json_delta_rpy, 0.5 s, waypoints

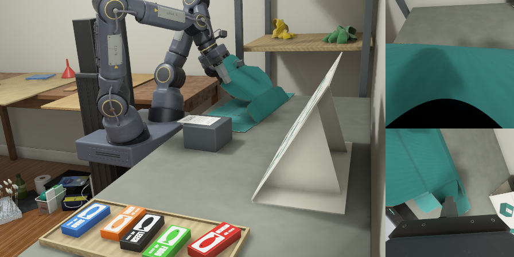R 402 19 944, 43 15 -89, 85 -39 35, 0. L 451 194 818, 77 5 -63, -1 -100 -10, 0. Base. Camera 942 -1290 1237, -44 84 -31, 89 45 -6

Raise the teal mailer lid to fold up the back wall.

{"right": {"position": {"x": 11.0, "y": 0.1, "z": 9.2}, "rotation": {"roll": -0.1, "pitch": 0.3, "yaw": 0.1}}, "left": {"position": {"x": -2.0, "y": 0.7, "z": -12.8}, "rotation": {"roll": -0.2, "pitch": 2.2, "yaw": 0.0}}, "base": {"forward": -0.1, "left": 0.1, "turn_left": 0.0}}
